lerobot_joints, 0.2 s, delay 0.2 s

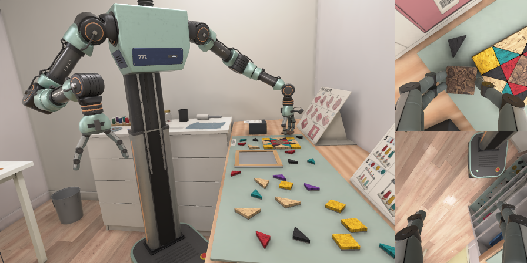R joints -24 39 134 36 -101 -64, 285 -316 163, 0 0 -100, 0 100 0, 126, tips 0 -75 146, 12 74 147, -12 74 147. L joints -19 62 58 76 -59 68, 259 693 47, 0 0 -100, 20 -98 0, 50, tips 0 34 145, 12 -33 146, -12 -33 146. Torso joints 871. Base. Camera 1026 -420 390, -82 53 -24, 56 83 -8
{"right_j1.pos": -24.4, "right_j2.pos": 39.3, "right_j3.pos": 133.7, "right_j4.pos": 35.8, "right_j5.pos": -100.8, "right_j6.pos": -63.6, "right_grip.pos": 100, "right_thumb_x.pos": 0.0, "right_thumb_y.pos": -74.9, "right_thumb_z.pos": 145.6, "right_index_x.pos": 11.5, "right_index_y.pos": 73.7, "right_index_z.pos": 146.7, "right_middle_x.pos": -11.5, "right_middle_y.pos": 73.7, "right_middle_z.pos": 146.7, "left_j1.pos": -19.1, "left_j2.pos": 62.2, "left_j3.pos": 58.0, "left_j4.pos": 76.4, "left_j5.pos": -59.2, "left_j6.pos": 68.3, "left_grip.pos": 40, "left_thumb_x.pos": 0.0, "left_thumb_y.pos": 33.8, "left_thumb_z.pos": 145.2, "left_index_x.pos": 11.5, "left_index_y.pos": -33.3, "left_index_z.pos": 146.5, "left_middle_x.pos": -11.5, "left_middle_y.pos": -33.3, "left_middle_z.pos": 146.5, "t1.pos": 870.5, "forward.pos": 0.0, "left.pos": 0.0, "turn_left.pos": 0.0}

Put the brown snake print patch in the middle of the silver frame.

{"right_j1.pos": -24.4, "right_j2.pos": 39.3, "right_j3.pos": 133.7, "right_j4.pos": 35.8, "right_j5.pos": -100.8, "right_j6.pos": -63.6, "right_grip.pos": 100, "right_thumb_x.pos": 0.0, "right_thumb_y.pos": -74.9, "right_thumb_z.pos": 145.6, "right_index_x.pos": 11.5, "right_index_y.pos": 73.6, "right_index_z.pos": 146.8, "right_middle_x.pos": -11.5, "right_middle_y.pos": 73.6, "right_middle_z.pos": 146.8, "left_j1.pos": -22.6, "left_j2.pos": 63.9, "left_j3.pos": 67.0, "left_j4.pos": 75.0, "left_j5.pos": -59.5, "left_j6.pos": 59.4, "left_grip.pos": 28, "left_thumb_x.pos": 0.0, "left_thumb_y.pos": 25.9, "left_thumb_z.pos": 143.7, "left_index_x.pos": 11.5, "left_index_y.pos": -26.4, "left_index_z.pos": 145.5, "left_middle_x.pos": -11.5, "left_middle_y.pos": -26.3, "left_middle_z.pos": 145.5, "t1.pos": 870.5, "forward.pos": 0.0, "left.pos": 0.0, "turn_left.pos": 0.0}
